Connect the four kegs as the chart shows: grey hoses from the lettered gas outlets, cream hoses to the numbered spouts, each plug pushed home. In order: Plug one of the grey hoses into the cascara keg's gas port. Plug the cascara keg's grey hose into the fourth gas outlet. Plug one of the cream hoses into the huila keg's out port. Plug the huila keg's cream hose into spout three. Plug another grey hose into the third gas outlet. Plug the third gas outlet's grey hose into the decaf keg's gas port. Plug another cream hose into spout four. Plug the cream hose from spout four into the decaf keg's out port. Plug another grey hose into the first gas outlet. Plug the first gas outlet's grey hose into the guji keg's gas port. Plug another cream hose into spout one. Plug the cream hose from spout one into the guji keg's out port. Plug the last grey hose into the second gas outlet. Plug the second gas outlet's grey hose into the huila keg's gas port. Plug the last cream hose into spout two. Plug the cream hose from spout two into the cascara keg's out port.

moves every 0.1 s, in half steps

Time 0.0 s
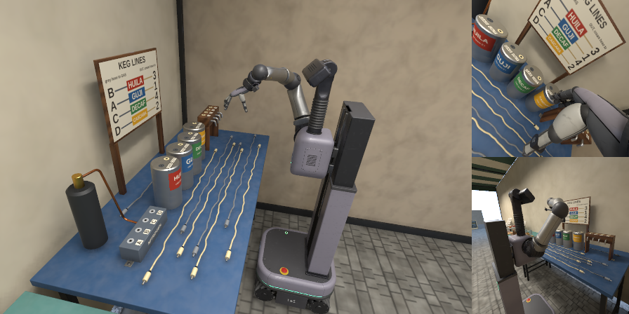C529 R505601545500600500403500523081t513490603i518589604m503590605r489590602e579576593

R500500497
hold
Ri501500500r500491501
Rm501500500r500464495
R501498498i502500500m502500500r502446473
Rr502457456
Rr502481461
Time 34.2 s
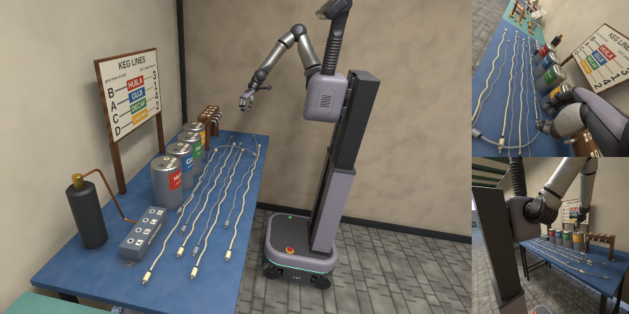C529 R521617592502600491419496441020t513524605i520556606m506555605r492534556e585519626

hold
hold
B494502500
B481506499
B467510499
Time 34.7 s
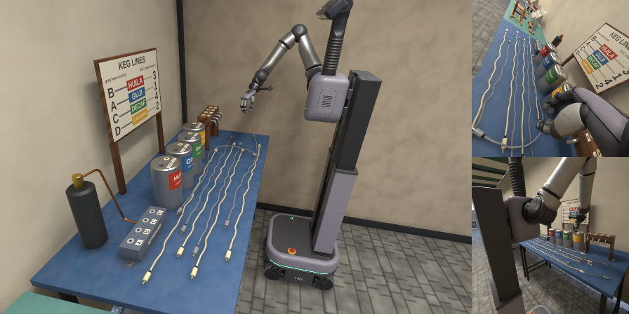C529 R525618591503600490419497441020t513524605i520556606m506555605r492534556e588519624

B460513498
B463512498
B476507499
hold
hold
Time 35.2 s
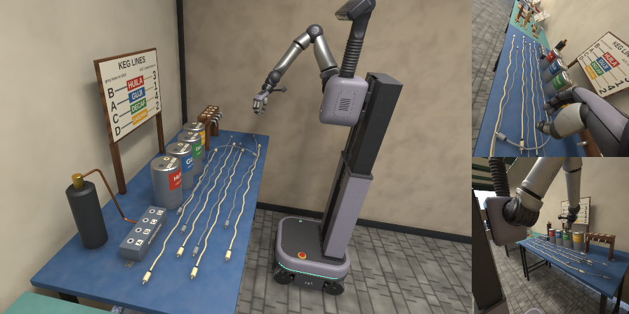C529 R538617583502600491419496441020t513524605i520556606m506555605r492534556e601519617

hold
hold
hold
hold
hold
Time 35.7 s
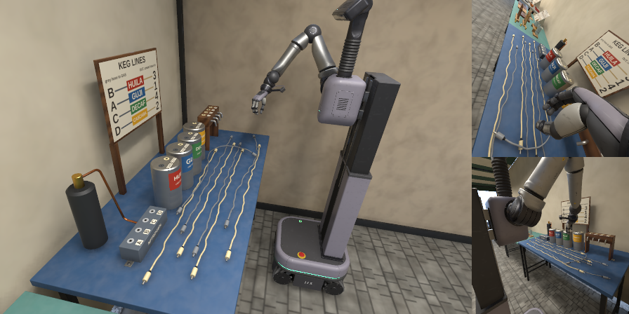C529 R538617584502600491419496441020t513524605i520556606m506555605r492534556e601519617

hold
hold
hold
R500514497500498500500
R497534498500494500500
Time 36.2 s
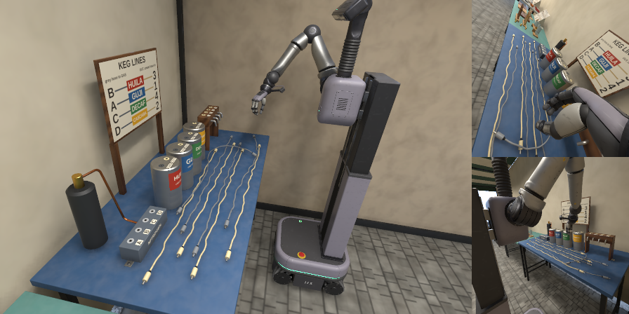C529 R537618584502600491419496441020t513524605i520556606m506555605r492534556e601520618

R494568498500488500500
R491596498500484500500
R493622500500484500500
R493638500500484500500
R496644499
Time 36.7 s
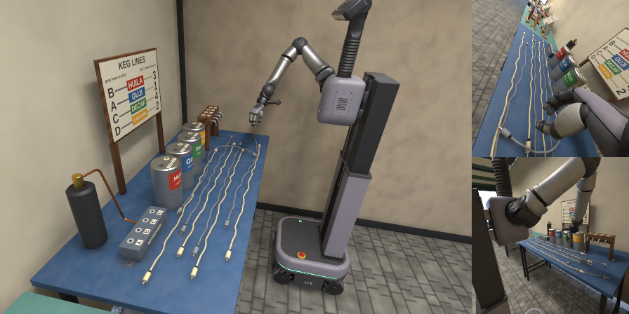C529 R536638584504600491426496433020t513524605i520556606m506555605r492534556e591536629

R498644499
R501638498
R501626498
R503602500
R501574498
